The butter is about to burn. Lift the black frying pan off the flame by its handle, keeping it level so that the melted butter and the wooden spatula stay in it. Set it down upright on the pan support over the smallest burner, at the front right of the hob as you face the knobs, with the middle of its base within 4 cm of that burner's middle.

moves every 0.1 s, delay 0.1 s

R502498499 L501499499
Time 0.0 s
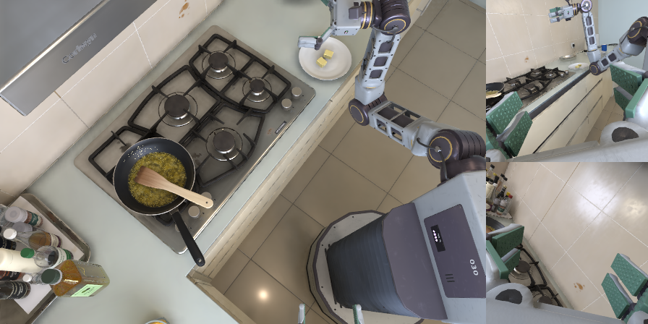C570 R533679412400507503500465594112e608772401 L548726244503507600599484498112e619791175

L497498501
L489498504499499500500
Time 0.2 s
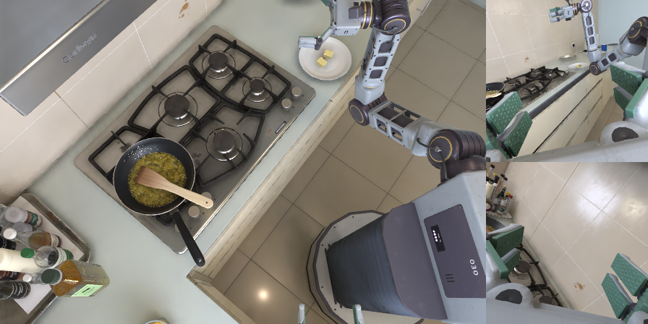C570 R534679412400507503500465594112e608772401 L548726244503507600599484498112e619791175

R501498499 L476498509497497500500
L462498514495495500500
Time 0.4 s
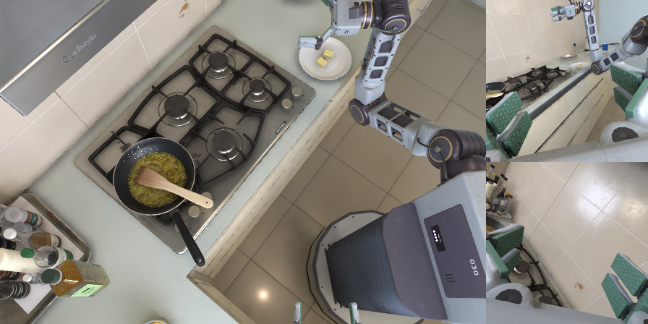C570 R534679412400507503500465594112e608772401 L544725245502508600599484500112e617790175

L453497518494494501500
L449498519493493501500e464479510
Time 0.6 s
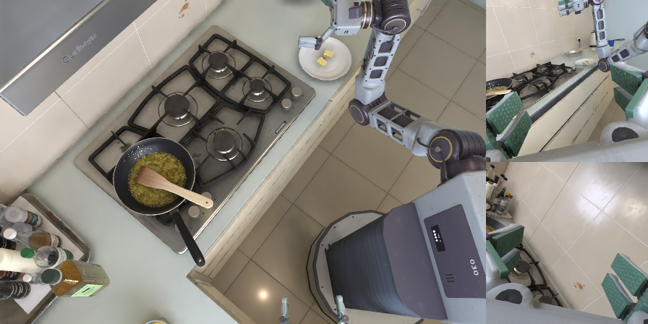C570 R533679412400507503500465594112e608772401 L535725249498512599599484503112e611787175

L449499519493493500500
L449499520493492500500
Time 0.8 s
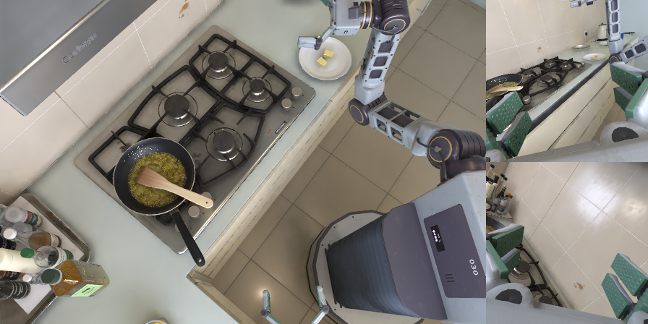C570 R533679412400507503500465594112e608772401 L524725253494517598599485508112e603783177

L449500520493492501500
L449500520493492501491
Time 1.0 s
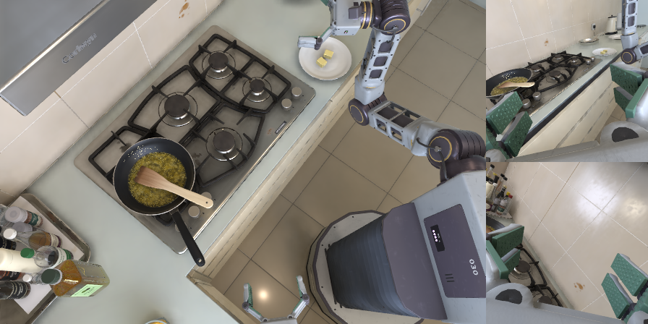C570 R533679412400507503500465594112e608772401 L513725258489522597598485514112e596778180

L449502520492492501500e470473518
L449503521492491501478e472473521
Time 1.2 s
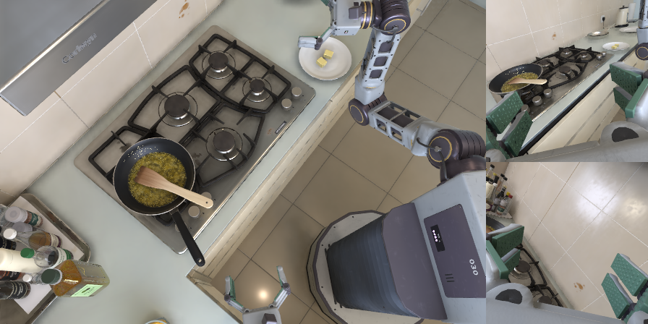C570 R533679412400507503500465594112e608772401 L502726262485527595597487519108e590772182

L449505522492491501500e474472521
L450506521491490501479e476470521
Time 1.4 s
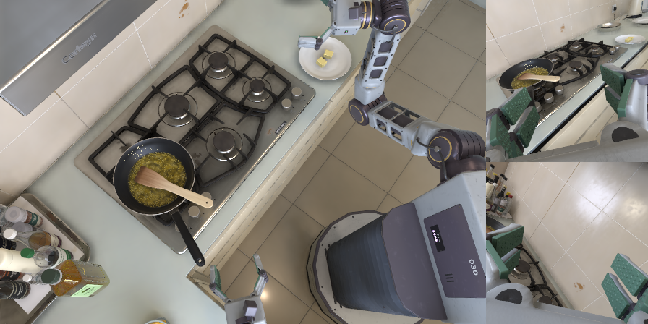C570 R533679412400507503501465594112e608772401 L491727267480532593596488525090e584766187

L451509521490490501500e478470523
L453512523490489501486
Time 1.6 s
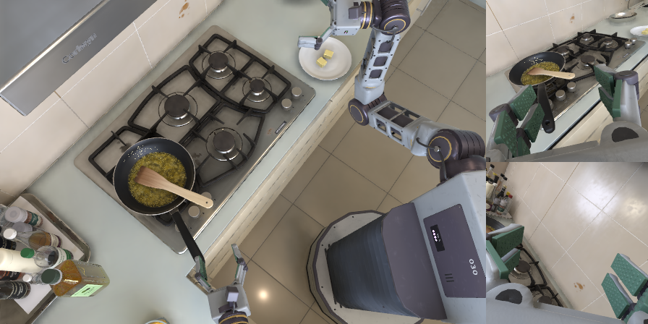C570 R533679412400507503501465594112e608772401 L480729272474538589594491532075e578760191

L456518523490489501500
L460522523489488501500
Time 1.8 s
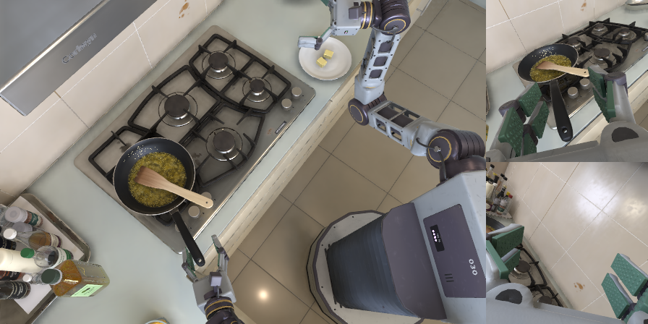C570 R533679412400507503501465594112e608772401 L470732277468544584592493539068e574754196

L471523518490489501500
L484519513492492501500
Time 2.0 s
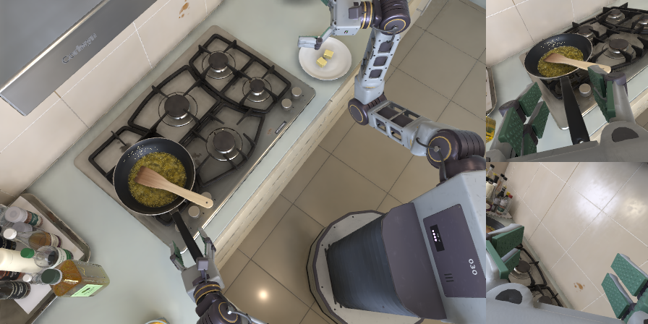C570 R533679412400507503501465594112e608772401 L463736281463549579590496544068e571748202

L493512505496495501500
hold
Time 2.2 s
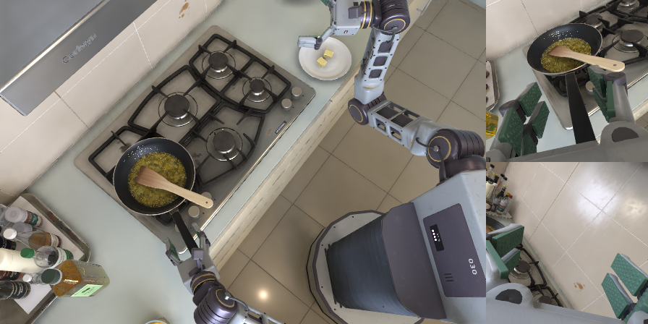C570 R533679412400507503500465594112e608772401 L459741285458554573587499550068e570746205

hold
hold
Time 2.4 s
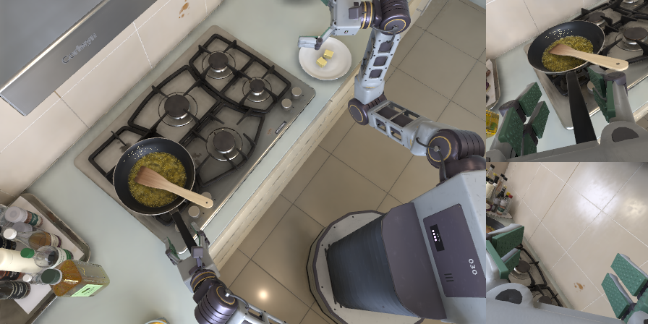C570 R534679412400507503500465594112e608772401 L458742285457554572586500551068e570746205

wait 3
L503497499
hold
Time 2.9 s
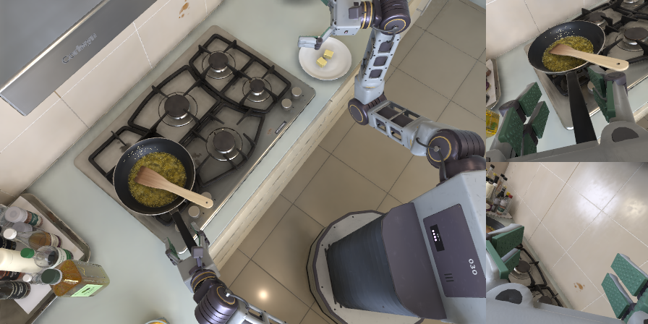C570 R533679412400507503500465594112e608772401 L458742285457554572586500551068e570746205

hold
hold
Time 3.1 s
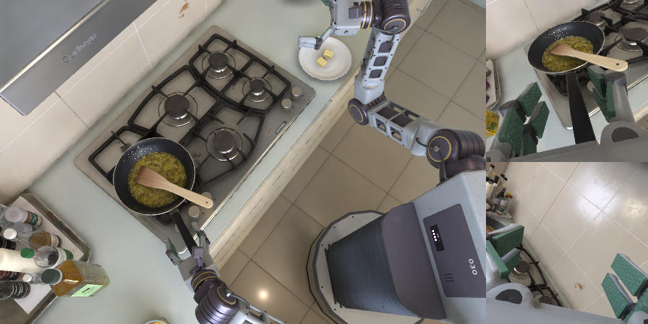C570 R533679412400507503500465594112e608772401 L459742285457554572586500551068e570746205

L501503503499500499500
L500509507498500499496
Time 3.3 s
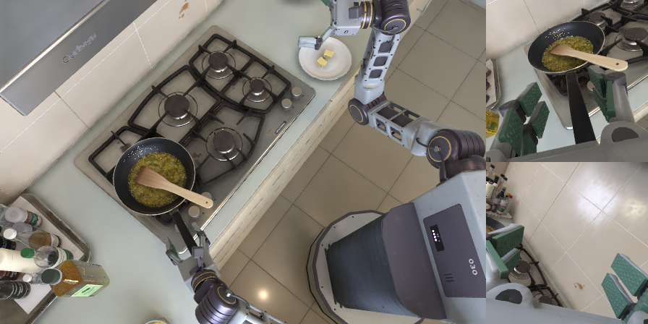C570 R533679412400507503500465594112e608772401 L459742285457554572586500551068e570746205

L498517511497500499500
L496522513497499498484
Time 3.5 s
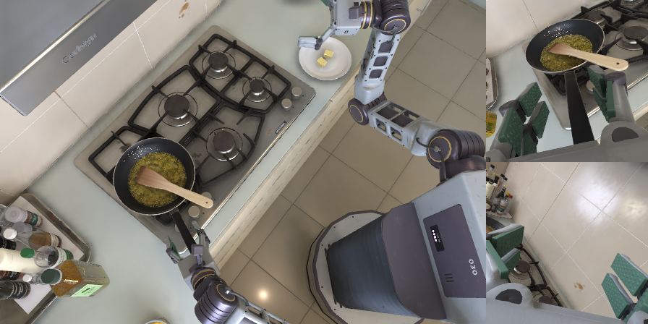C570 R534678412400507503500465594112e608772401 L458744286457555572586500551068e570746206

L496521512
L497517509499500500495
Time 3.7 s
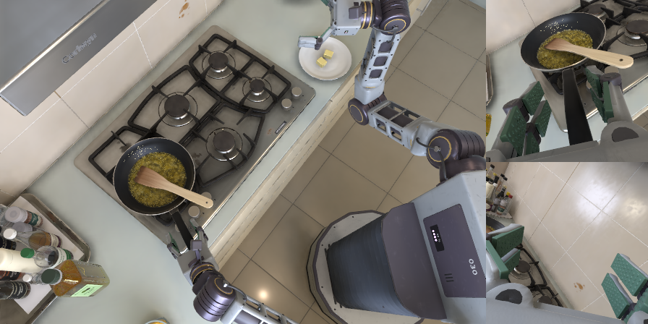C570 R533679412400507503500465594112e608772401 L457749289458558570586500552056e570745209

L499512505
L500506502
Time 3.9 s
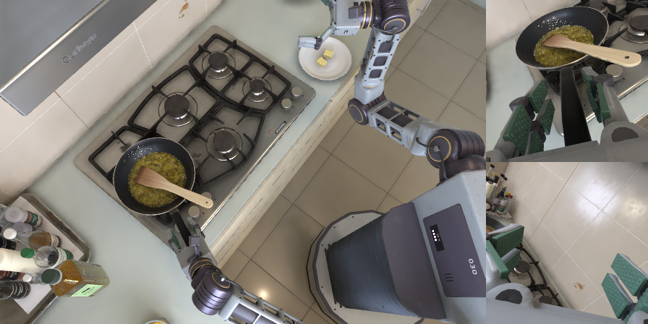C570 R533679412400507503500465594112e608772401 L456753292458558570586500552051e570745211

hold
hold
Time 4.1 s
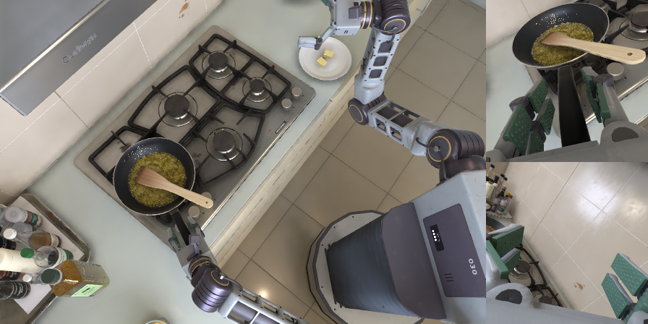C570 R533679412400507503500465594112e608772401 L456755292458559569586500551051e570745212

L502498500500500500460
L502498499500500500460
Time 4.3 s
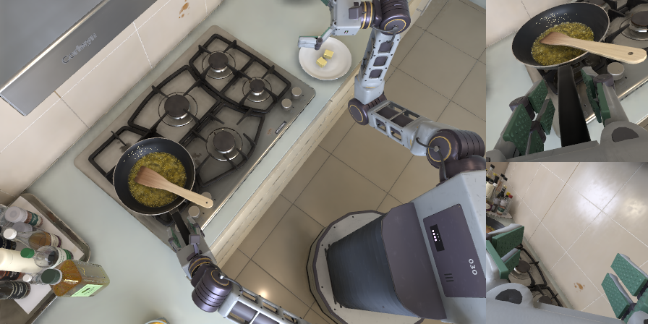C570 R534679412400507503500465594112e608772401 L455755292458558569586500551051e570745212

L502498499500500500460
L501498499500500500475
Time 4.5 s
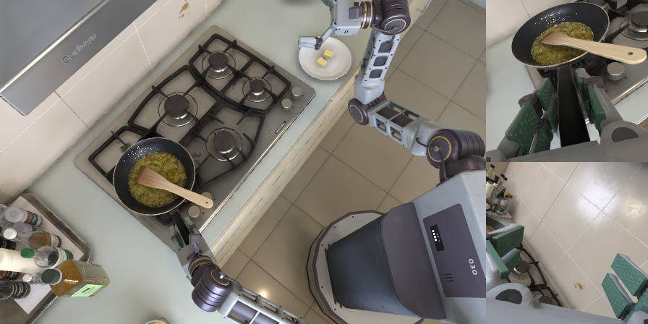C570 R534679412400507503500465594112e608772401 L456755292458559569586500551025e570745212

hold
hold
